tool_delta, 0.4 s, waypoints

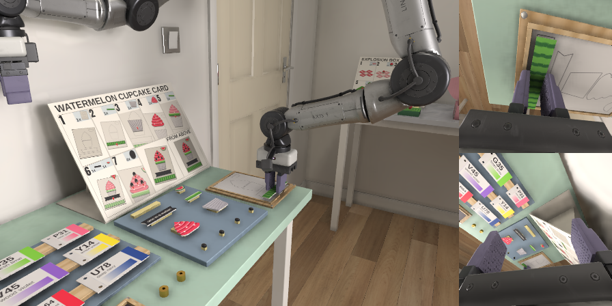R -415 109 673, 0 100 0, -57 0 82, 94. L 122 389 852, 0 100 -1, -85 0 53, 19. Base. Camera 417, 0 33 94, 100 0 0

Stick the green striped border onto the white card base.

R500500500 L500500505500499500515 B500500500
